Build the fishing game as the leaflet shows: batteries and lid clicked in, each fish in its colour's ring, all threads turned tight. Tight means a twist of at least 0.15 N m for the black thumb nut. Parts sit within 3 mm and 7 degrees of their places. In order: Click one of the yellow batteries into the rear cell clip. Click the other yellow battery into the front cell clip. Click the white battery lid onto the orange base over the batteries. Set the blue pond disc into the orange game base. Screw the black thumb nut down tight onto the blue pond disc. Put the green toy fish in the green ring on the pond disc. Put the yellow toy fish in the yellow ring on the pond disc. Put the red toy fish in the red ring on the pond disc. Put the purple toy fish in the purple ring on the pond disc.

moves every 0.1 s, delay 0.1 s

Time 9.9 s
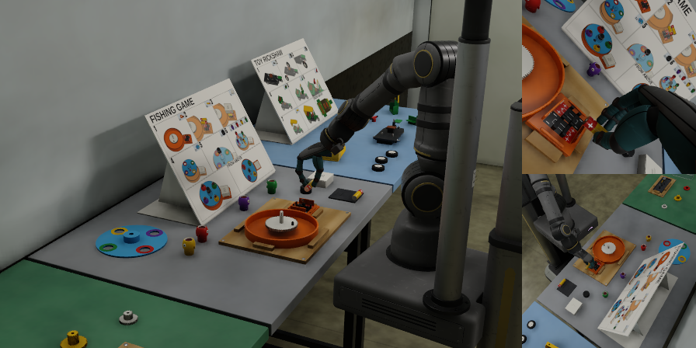C521 R529668673501600500412500548009t513527604i520548606m506550605e589577610

R487514487500501501500
hold
R499502499
hold
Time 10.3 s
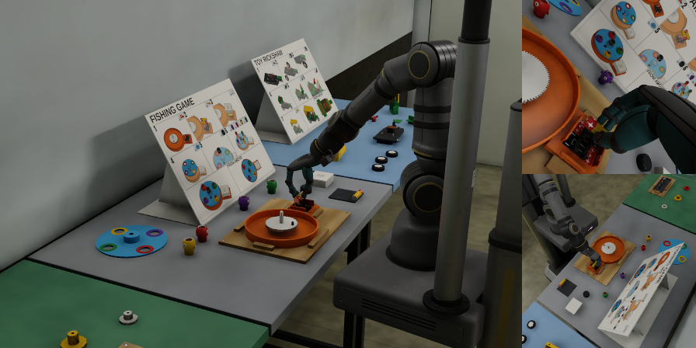C521 R524672669500600500413500549009t513528604i520549605m506550605e586577610

R500500501
R500500501499500500500
R500503501498501500500
R500507501498501501500
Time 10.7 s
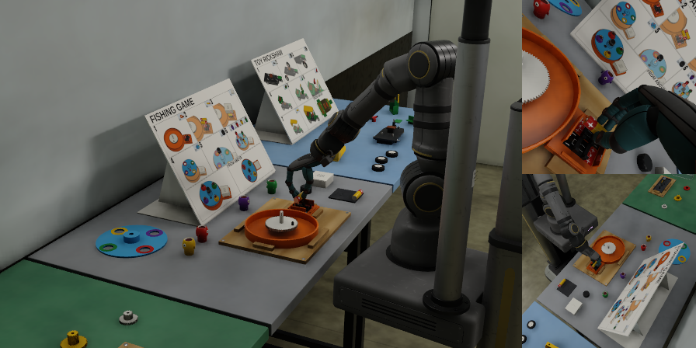C521 R524673669500600500413500549009t513528604i520549605m506550605e586577610

R500509501498501501500
R500509501
hold
hold
